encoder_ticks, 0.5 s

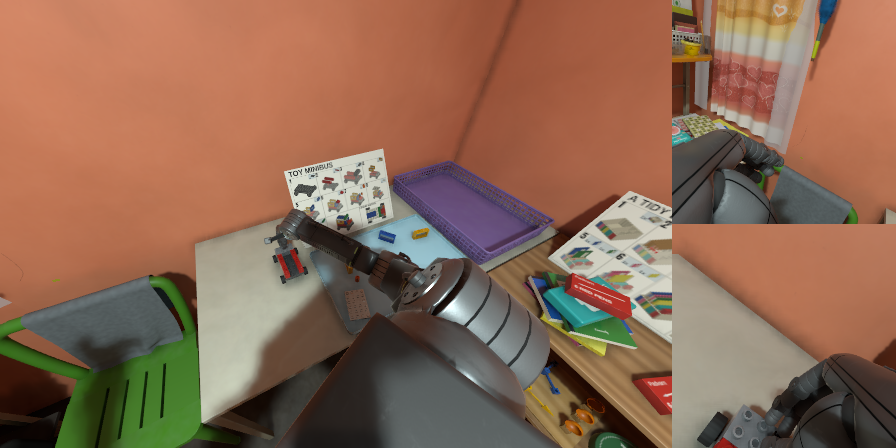R joints 22 34 -18 84 20 -63 41, 590 -343 822, 6 10 -99, 91 -40 1, 7, tips 13 28 104, 20 48 105, 5 47 105, -9 34 55, -18 33 50. L joints -23 67 56 128 89 -65 68, 427 345 1199, 35 -72 -60, -90 -43 -1, 81, tips 13 10 103, 18 -89 104, 3 -89 105, -11 -90 102, -24 -88 86. Torso joints 753. Base. Head -50 44. Camera 106 -62 1427, 47 -55 -69, -76 -65 0
2303,2438,1840,3003,2276,1336,2516,7,13,28,104,20,48,105,5,47,105,-9,34,55,-18,33,50,1790,2815,2682,3507,3060,1309,2820,81,13,10,103,18,-89,104,3,-89,105,-11,-90,102,-24,-88,86,753,0,0,2048,1482,2544

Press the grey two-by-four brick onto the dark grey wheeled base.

2326,2429,1808,2995,2228,1300,2512,2,13,31,105,19,48,105,5,48,105,-8,34,56,-18,33,49,1790,2815,2682,3507,3060,1308,2820,81,13,10,103,18,-89,104,3,-89,105,-11,-90,102,-24,-88,86,753,0,0,2048,1482,2544
